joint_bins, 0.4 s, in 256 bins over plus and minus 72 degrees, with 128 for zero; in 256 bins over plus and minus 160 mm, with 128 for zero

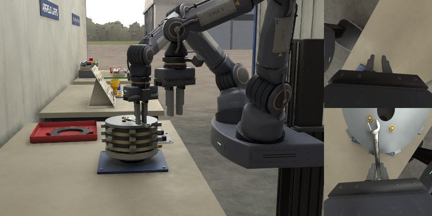R joints -31 52 11 79 -27 66 -62, 460 84 1010, 0 0 -100, -90 -43 1, 12. L joints 25 5 19 107 -24 67 -57, 377 320 1087, 0 0 -100, 86 51 0, 21. Torso joints 571. Base. Camera 526 1374 1289, -10 -98 -18, -99 11 0

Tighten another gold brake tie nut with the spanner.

130 128 128 131 126 124 126 1 128 128 128 128 128 128 128 49 128 128 128 128
